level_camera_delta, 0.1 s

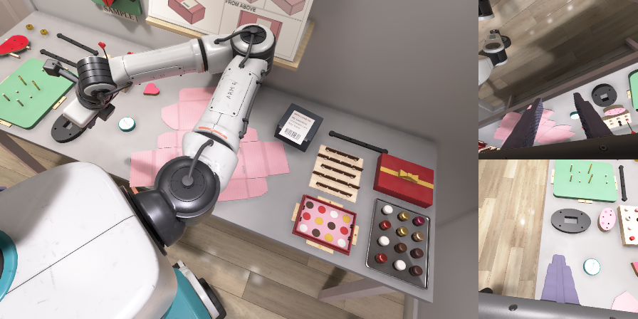R -358 625 454, -45 87 22, 43 0 90, 0. L -532 626 275, 36 85 39, -73 0 68, 58. Base. Camera 1601, 6 87 49, 100 -7 0

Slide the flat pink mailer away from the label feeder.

R500500500500500500501 L500500500500500500500 B500500432
